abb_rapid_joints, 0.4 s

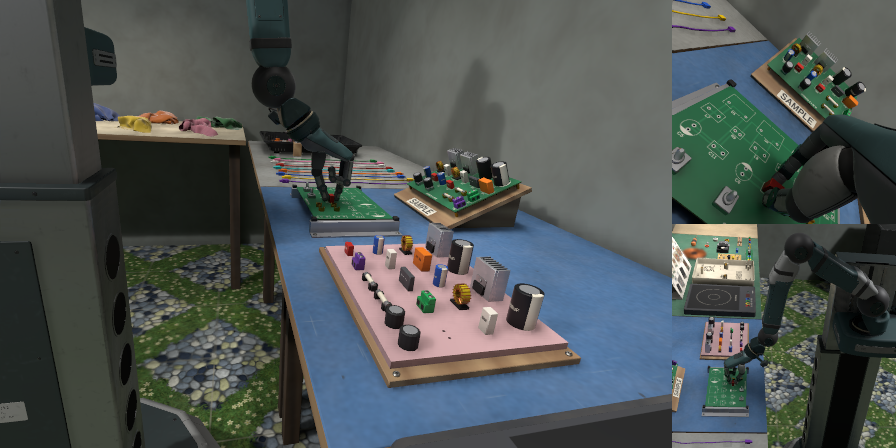R joints 88 51 122 -33 2, 90 -490 843, 2 -5 -100, 0 -100 5, 0, tips 15 35 125, 16 57 127, 6 44 66. Torso joints 725. Base. Camera -650 -304 1044, 91 -25 -33, -23 -97 8
MoveAbsJ [88.4,51.0,122.3,-33.3,2.1], vmax, fine, tool0;
g_MoveTo 0.4;
Set_thumb [15.1,34.8,124.6];
Set_index [15.8,56.5,126.5];
Set_middle [6.4,43.9,65.9];
Set_torso [724.7];
Set_base [0.0,0.0,0.0];

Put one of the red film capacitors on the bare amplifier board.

MoveAbsJ [88.4,51.1,122.2,-33.4,2.1], vmax, fine, tool0;
g_MoveTo 6.5;
Set_thumb [15.1,31.6,124.2];
Set_index [14.9,62.6,125.5];
Set_middle [6.4,42.4,69.4];
Set_base [0.1,0.0,0.0];
